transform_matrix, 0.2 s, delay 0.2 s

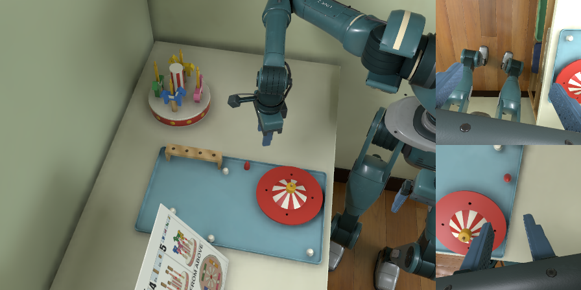R 206 -442 952, -1 -1 -100, -82 -57 2, 39. L 349 -47 1061, 0 0 -100, 0 -100 0, 110. Base. Camera 877 -272 1870, -53 -24 -82, -40 91 -1
right matrix: 0.567 -0.823 -0.011 0.206 -0.823 -0.567 -0.013 -0.442 0.005 0.017 -1.000 0.952; gripper: 0.039
left matrix: 1.000 0.000 0.001 0.349 0.000 -1.000 0.001 -0.047 0.001 -0.001 -1.000 1.061; gripper: 0.110
base: 0.000 0.000 0.000

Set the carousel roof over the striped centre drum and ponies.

right matrix: 0.804 -0.595 -0.005 0.257 -0.595 -0.804 -0.004 -0.352 -0.001 0.006 -1.000 0.933; gripper: 0.043
left matrix: 1.000 0.000 0.000 0.349 0.000 -1.000 0.000 -0.047 0.000 0.000 -1.000 1.060
